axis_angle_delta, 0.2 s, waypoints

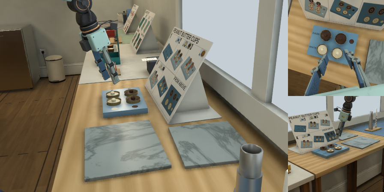R 523 125 134, 30 4 -95, 13 -99 0, 58. Camera 149 -833 436, 44 82 -36, 87 -49 -5

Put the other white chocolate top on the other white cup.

position: -0.7 -0.1 2.5; rotation: -0.35 0.93 -0.11 0.5; gripper: 8.0
